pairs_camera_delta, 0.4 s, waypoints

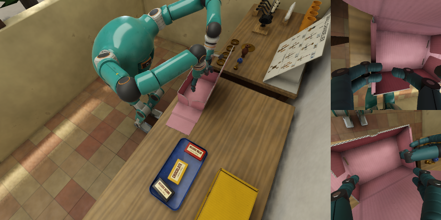R 191 -159 858, 28 27 92, 63 -78 3, 120, tips 0 -70 145, 12 68 147, -12 68 147. L 222 -222 958, -5 71 70, -47 60 -64, 17, tips 0 20 129, 12 -15 126, -12 -15 126. Base. Camera 785, -6 -53 -84

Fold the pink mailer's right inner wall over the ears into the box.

R: position x=+2 y=+2 z=+1 rotation rx=+0.1 ry=-0.1 rz=+0.0 grip=-1 thumb thumb_x=+0 thumb_y=+1 thumb_z=+0 middle middle_x=+0 middle_y=+0 middle_z=+0 | L: position x=-1 y=+12 z=+17 rotation rx=+0.1 ry=-0.7 rz=+0.5 grip=+8 thumb thumb_x=+0 thumb_y=+0 thumb_z=+0 index index_x=+0 index_y=-8 index_z=+8 middle middle_x=+0 middle_y=-8 middle_z=+8 | base forward=+0 left=+0 turn_left=+0.0
